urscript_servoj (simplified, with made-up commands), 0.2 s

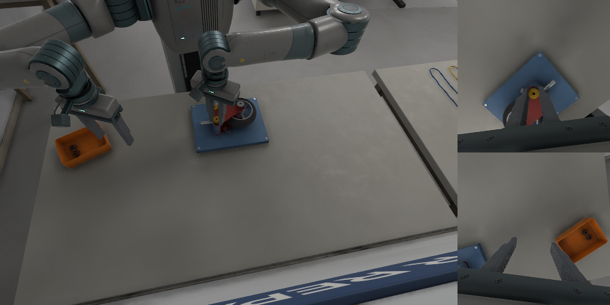R joints 93 69 -73 126 102 -105 -86, 451 -373 930, 0 0 -100, -59 -81 0, 80. L joints 98 9 -88 110 99 -90 55, 466 -65 884, 0 0 -100, -71 -70 0, 24. Torso joints 561. Base. Camera 896 -216 1508, -42 20 -88, 38 92 2
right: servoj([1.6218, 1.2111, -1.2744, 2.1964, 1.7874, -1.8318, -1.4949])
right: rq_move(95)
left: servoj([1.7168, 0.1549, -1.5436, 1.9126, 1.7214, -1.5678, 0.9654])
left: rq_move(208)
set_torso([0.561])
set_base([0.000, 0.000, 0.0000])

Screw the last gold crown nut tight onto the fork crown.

right: servoj([1.6200, 1.2108, -1.2756, 2.1963, 1.7853, -1.8303, -1.4954])
left: servoj([1.6900, 0.1542, -1.5222, 1.9122, 1.7030, -1.5946, 0.3742])
left: rq_move(255)
set_torso([0.562])
